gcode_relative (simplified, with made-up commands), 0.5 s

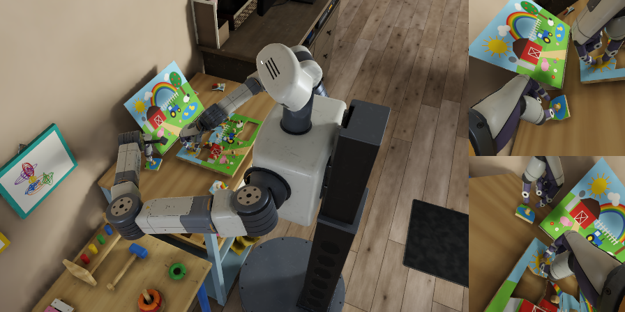R 504 -151 33, 4 0 -100, 100 6 4, 5, tips 15 32 124, 16 59 125, 6 45 63, -10 42 56, -22 41 51. L 617 -38 57, 2 -3 -100, -49 87 -4, 9, tips 15 -30 124, 15 -64 126, 7 -43 74, -10 -40 66, -22 -39 59. Base. Camera -130 685 1108, 31 -59 -74, -91 -42 -5

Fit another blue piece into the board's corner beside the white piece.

T1 G91 G1 X-20.9 Y24.0 Z36.6 A-0.1 B0.0 C17.6 S7.2
T1 M100 (index) 0.2 1.5 0.0
T1 M100 (middle) 0.1 -1.6 6.2
T1 M100 (ring) 0.3 -2.8 6.3
T1 M100 (little) 0.2 -1.7 4.4
T2 G91 G1 X0.0 Y0.0 Z0.0 A0.0 B0.0 C0.0 S8.8
